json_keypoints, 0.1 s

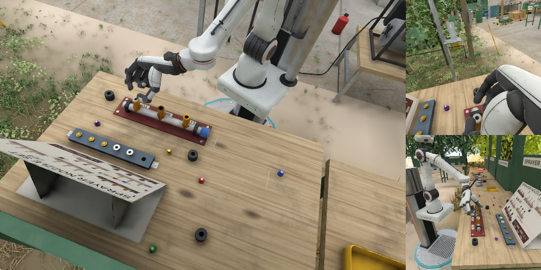R 618 -175 119, 66 -9 -74, -13 -99 0, 19, tips 25 38 154, 24 95 156, 9 62 105, -14 57 94, -30 55 84. Camera 946 340 767, -47 -29 -83, -64 76 9
{"arm": {"points": [538.4, -165.0, 208.4, 620.7, -156.2, 119.4, 615.6, -194.7, 119.3], "thumb": [24.5, 38.2, 154.2], "index": [24.0, 94.7, 156.3], "middle": [8.9, 61.8, 105.0], "ring": [-14.2, 57.2, 93.9], "little": [-30.0, 55.4, 84.4]}}

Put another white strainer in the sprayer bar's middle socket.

{"arm": {"points": [564.5, -134.1, 218.1, 647.3, -124.6, 129.6, 642.5, -162.9, 129.4], "thumb": [24.1, 38.1, 154.0], "index": [24.0, 94.3, 156.6], "middle": [8.8, 62.0, 105.3], "ring": [-14.3, 57.3, 93.8], "little": [-29.6, 55.3, 84.4]}}
